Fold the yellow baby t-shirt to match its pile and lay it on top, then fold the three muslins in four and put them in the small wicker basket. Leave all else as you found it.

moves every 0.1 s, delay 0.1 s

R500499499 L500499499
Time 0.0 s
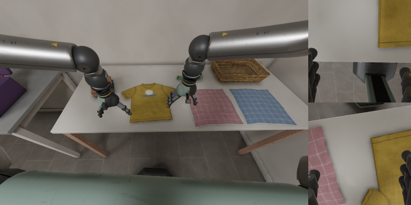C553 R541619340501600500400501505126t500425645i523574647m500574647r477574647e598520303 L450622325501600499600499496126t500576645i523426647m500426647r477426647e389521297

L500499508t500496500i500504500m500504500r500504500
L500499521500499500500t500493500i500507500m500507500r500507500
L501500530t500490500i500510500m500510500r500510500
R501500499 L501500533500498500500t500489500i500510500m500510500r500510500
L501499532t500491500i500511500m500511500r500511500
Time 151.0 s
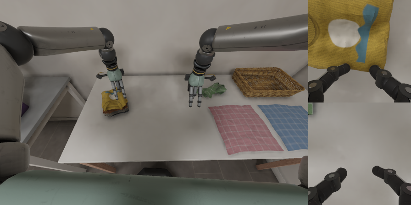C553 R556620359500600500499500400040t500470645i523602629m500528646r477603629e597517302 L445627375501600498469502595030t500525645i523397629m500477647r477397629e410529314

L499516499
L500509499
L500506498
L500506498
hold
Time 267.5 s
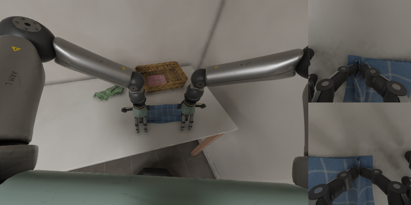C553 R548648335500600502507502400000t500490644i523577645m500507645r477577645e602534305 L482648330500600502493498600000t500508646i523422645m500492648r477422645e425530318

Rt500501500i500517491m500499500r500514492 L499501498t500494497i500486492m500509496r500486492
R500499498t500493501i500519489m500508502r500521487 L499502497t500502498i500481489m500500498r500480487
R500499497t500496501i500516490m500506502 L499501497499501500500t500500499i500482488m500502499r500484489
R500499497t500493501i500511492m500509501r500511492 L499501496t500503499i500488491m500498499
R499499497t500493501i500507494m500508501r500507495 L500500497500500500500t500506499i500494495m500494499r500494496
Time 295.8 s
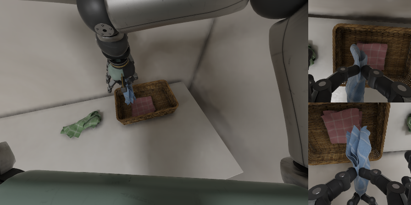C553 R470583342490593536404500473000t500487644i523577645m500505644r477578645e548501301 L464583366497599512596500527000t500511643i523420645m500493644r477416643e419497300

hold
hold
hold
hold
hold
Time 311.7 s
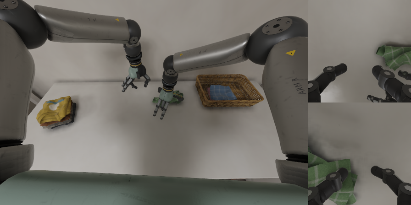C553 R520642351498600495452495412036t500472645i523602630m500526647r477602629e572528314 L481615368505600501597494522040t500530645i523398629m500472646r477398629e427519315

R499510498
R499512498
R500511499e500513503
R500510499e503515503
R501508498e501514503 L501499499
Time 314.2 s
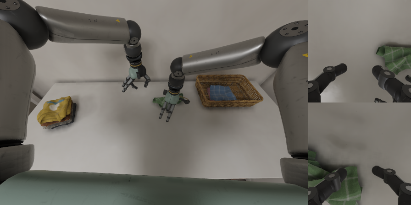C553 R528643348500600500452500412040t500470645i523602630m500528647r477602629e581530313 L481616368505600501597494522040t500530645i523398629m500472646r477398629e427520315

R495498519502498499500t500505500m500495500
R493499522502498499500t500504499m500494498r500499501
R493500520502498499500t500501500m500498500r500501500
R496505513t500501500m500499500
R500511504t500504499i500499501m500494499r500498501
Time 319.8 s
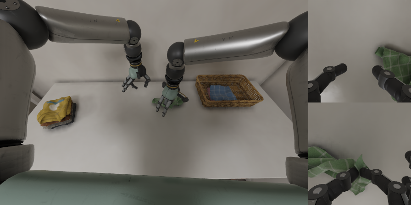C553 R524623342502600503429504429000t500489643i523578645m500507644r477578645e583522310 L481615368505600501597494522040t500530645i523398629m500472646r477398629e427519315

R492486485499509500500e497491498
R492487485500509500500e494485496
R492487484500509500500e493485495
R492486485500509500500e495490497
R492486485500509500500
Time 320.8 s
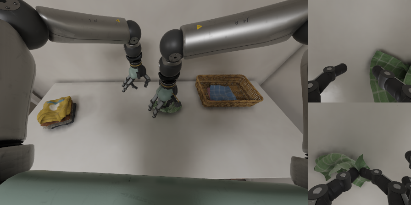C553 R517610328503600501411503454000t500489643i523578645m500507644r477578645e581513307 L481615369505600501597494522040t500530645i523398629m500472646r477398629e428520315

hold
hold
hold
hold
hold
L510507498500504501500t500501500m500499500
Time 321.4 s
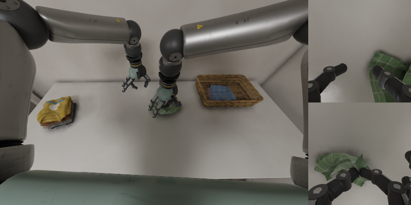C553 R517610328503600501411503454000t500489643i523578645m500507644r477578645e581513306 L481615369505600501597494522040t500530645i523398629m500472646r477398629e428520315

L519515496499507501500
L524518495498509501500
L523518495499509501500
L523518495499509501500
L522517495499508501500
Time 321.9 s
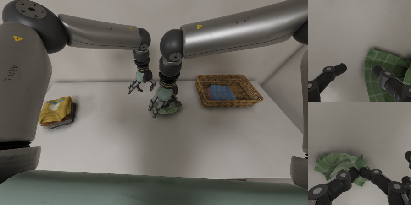C553 R517610328503600501411503454000t500489643i523578645m500507644r477578645e581513306 L490623367504600499599496510041t500530645i523398629m500471646r477398629e437524318

L522517495499508501500
L521518496499508501500
L518521495500507501500
L514525494500505500500
L511526494500503500500
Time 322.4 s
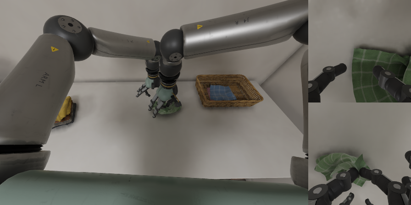C553 R517610328503600501411503454000t500489643i523578645m500507644r477578645e581513306 L501634365501600496600499495041t500530645i523398629m500471646r477398629e450530320

L509524494501503500500
L505514496
L501504498
hold
hold
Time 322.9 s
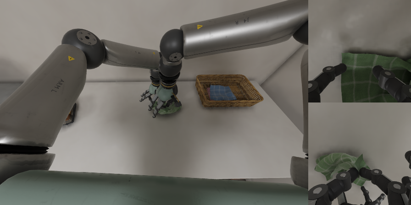C553 R517610328503600501411503454000t500489643i523578645m500507644r477578645e581513306 L505643363501600497600499490041t500530645i523398629m500471646r477398629e454536321

hold
L500499499
L500502499
L500507498
L499511498501500499500
L499512499
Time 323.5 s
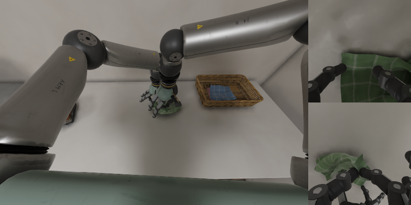C553 R517610328503600501411503454000t500489643i523578645m500507644r477578645e581513307 L505645363501600497600499490041t500530645i523398629m500471646r477398629e454537321

L498510499
L499506499501500500500
L500503499
L500502499
L500502499
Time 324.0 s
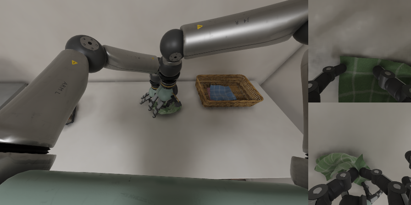C553 R517610328503600501411503454000t500489643i523578645m500507644r477578645e581513306 L505650363502600498600498491041t500530645i523398629m500471646r477398629e453540321

R499500499
hold
Lt500498500m500500501
Lm500502500
L501501499t500494499i500503503m500509499r500503503
Lt500490498i500506505m500515497r500506505
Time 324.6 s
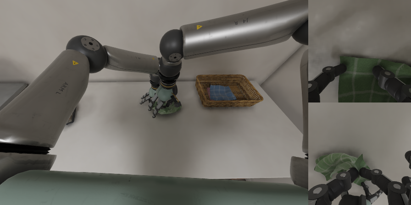C553 R516610328503600501411503454000t500489643i523578645m500507644r477578645e580513307 L505650363501600498600498491040t500529645i523398629m500471646r477398629e454540322

Lt500489497i500506505m500516496r500506505
Lt500492498i500506505m500509498r500506505
Lt500495500i500506505m500502501r500506505
Lt500498501i500506504m500498502r500506504
Lt500501501i500501501m500496502r500501501
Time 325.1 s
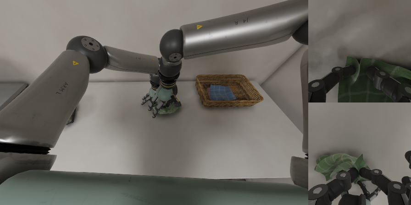C553 R516610328503600501411503454000t500489643i523578645m500507644r477578645e580513307 L505650363502600498600498491015t500519643i523405636m500487643r477405635e453541321

Lt500505502i500495496m500493502r500494495
L500500499t500508502i500491493m500490502r500490492
Lt500508502i500495496m500491502r500492493
Lt500508501i500496497m500491502
Lt500507501i500496496m500492502
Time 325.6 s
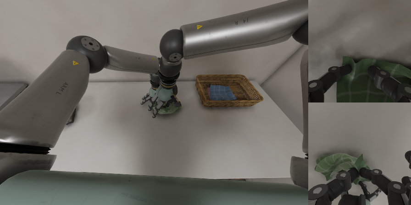C553 R516610328503600501411503454000t500489643i523578645m500507644r477578645e580513307 L506650363502600498600498491026t500523644i523402633m500479645r477400631e454541322

hold
Lt500500501m500497501
Lt500496499i500497497m500504500r500500501
Lt500491498i500499499m500510498r500504503
Lt500488496i500502502m500516495r500506505
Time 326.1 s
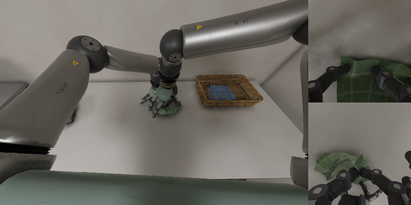C553 R516610328503600501411503454000t500489643i523578645m500507644r477578645e580513307 L506650363502600498600498491031t500526645i523402633m500478646r477398629e454540322

L500501498t500489497i500505504m500514496r500506505
Lt500491498i500505504m500510497r500506505
Lt500496500i500505504m500503500r500506505
L500499499t500498501i500504503m500499502r500507505
L501499499t500500502m500496503r500507504
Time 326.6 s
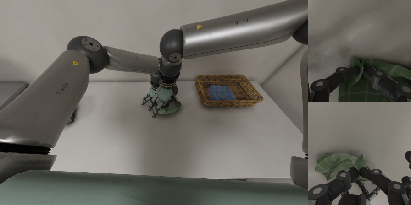C553 R516610328503600501411503454000t500489643i523578645m500507644r477578645e580513307 L506650363502600498600498491004t500515642i523408638m500493642r477407637e454541321

Lt500501502i500500499r500505503
Li500497498m500497502r500503502
Li500496497r500499500
L500500499t500502501i500492494m500497501r500496497
Lt500503501i500493494m500495501r500490493
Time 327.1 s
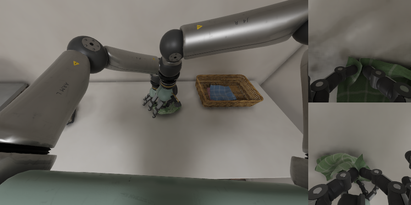C553 R516610328503600501411503454000t500489643i523578645m500507644r477578645e580513307 L506650363502600498600498491007t500514643i523408638m500489645r477412640e454541322

Lt500504502m500494502r500489491
Lt500505502m500494502r500489491
Li500495496m500494502
Lt500505501r500496497
Lm500495502
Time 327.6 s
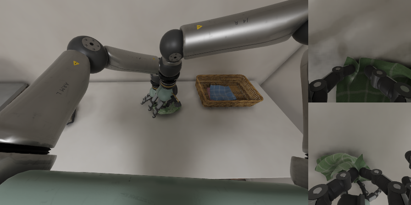C553 R516610328503600501411503454000t500489643i523578645m500507644r477578645e580513307 L506650363502600498600498491014t500517645i523405636m500485646r477399630e454541322

Lt500504501m500495502
Li500496497m500494502
Lt500503501
Lt500499500i500495495m500498501
Lt500497499i500497497m500503499
Lt500493498i500501501m500509497r500505504
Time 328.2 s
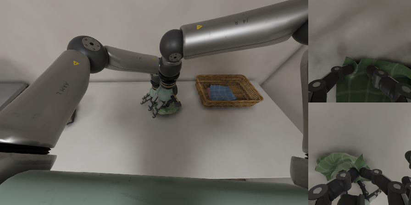C553 R516610328503600501411503454000t500489643i523578645m500507644r477578645e580513307 L506650363502600498600498491018t500519645i523400632m500484646r477398629e454541322

Lt500489496i500506505m500515494r500506505
Lm500513495r500506505
Lt500492498i500506505m500509497r500506505
Lt500494498i500507505m500507498r500506505
L500499499i500507505r500507505
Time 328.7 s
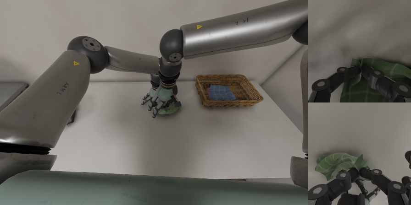C553 R516610328503600501411503454000t500489643i523578645m500507644r477578645e580513307 L506650363502600498600498491000t500512643i523404635m500494642r477404635e454541321

L500499499t500493498i500506504r500507504
L500498499i500506503m500508497r500505503
L500497499i500505503r500506503
L499494499t500492497i500505503m500509497r500507504
L499491499i500505503
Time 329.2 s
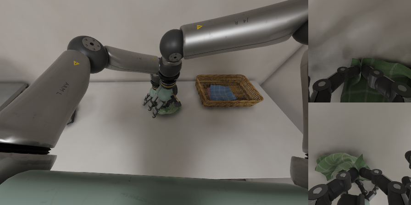C553 R516610328503600501411503454000t500489643i523578645m500507644r477578645e580513307 L506650363502600498600498491000t500512644i523414641m500494643r477413641e454540321

L500489499i500503502r500505503
R500499498 L499487499500499500500m500510496
R501498495501501500500e500496497 L497478500500495500500t500491497
R502496492501502500500e501492495 L495469503500490500500i500499499
R502495489500503500500e502491495 L494464504500488499500
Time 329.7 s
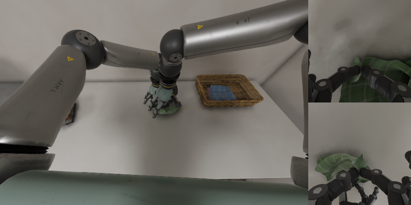C553 R517610327503600502411503455000t500489643i523578645m500507644r477578645e581512306 L506642363502600498600498494000t500512644i523418644m500494644r477420645e452536321

R503496489500503500500e502492495 L493463504501488499500t500491496
R503497490500503500500e503495496 L493464504501488500500i500502501m500511495r500500499
R503496490500503500500 L493464504500487500500
R503495489500503500500 L494464504500487500500i500503501
R503496489499502500500 L494464504500488500500r500501501
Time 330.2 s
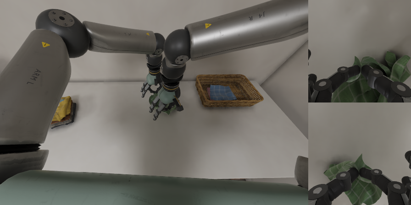C553 R518608323503600502409504459000t500489643i523578645m500507644r477578645e583508303 L503623367503600500599497517000t500511644i523418644m500494644r477421645e447526319

R502496489499502500500 L493463504500488500500r500502501
R502496490500503500500 L494467504501489500500i500502501
L497480502501493500500
L498493500
hold
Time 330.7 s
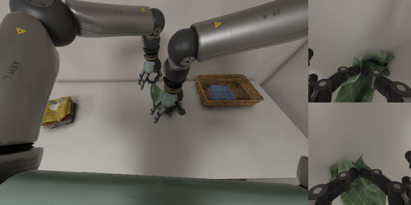C553 R520606318503600501407503463000t500489643i523578645m500507644r477578645e585507302 L500606369503600502593497536000t500511644i523421645m500494644r477423645e445518317

R500500499
hold
hold
L500499498
hold
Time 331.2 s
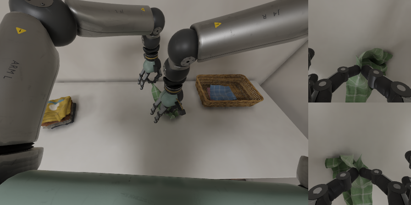C553 R520606318503600501407503464000t500489643i523578645m500507644r477578645e585507302 L500606369503600501593497536000t500511644i523422645m500494644r477423645e445518316

hold
hold
hold
hold
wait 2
R504491498501494499500 L493491492500494499500e490492497
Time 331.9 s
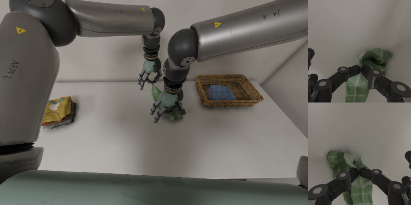C553 R520606318503600501407503464000t500489643i523578645m500507644r477578645e585507302 L500606369503600501593497536000t500511644i523422645m500494644r477423645e445518316

R509483496501488499500 L487483486501488498500e479482492
R511479495501486498500 L485479482502486498500
R511480494501486498500 L485480482501486498500
R511480496502486498500 L485480484501485498500e479485490
R511480497501485498500e506481483 L485481484501485499500e481482488
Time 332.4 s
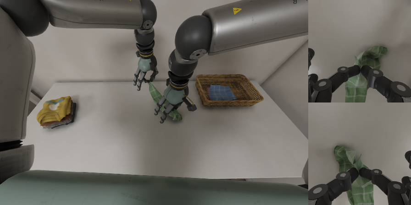C553 R524598317505600504416506446000t500490643i523578645m500506644r477578645e589502297 L494598363505600504584493554000t500511644i523422645m500494644r477423645e434511313

R511480497501485498500e505477478 L485479483501486499500e480486489
R511480496501486499500e507482480 L486479483501487498500e480491490
R511480495501486498500 L485480483501486498500e482486486
R510481496501486498500 L486481483500486499500e484485484
R508486498501487499500 L488485480501486499500e485490488
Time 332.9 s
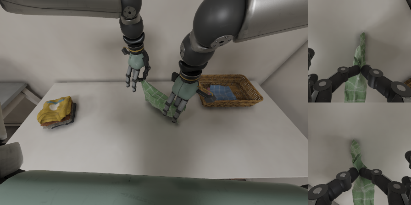C553 R531588316506600507434509425000t500490643i523578645m500506644r477578645e593492286 L486588355506599508566490574000t500511644i523422645m500494644r477423645e422503305

R506490501502487499500 L491490477501487499500e484494490
R505492501502487499500 L493492476501487500500e488492488
R505492501501487499500 L493492475501486500500e490488485
R505491501501487499500 L493492474501487500500e489490487
R504491501502487500500 L493492474501487499500t500491496e488494489
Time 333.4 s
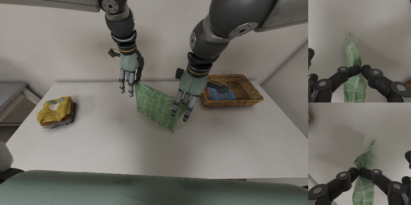C553 R534582316505599511455512411000t500490643i523578645m500506644r477578645e597490281 L481582343505599512545487589000t500511644i523422645m500494644r477423645e414497297

R504492501502487500500 L493492475501487499500
R504492501502487499500 L493491476501487500500e491492486
R505492501502487499500 L493492476501487500500e494487483
R505492501502486499500 L492492475502486499500e493489484
R505491501502486500500 L493491474502487499500e491493487
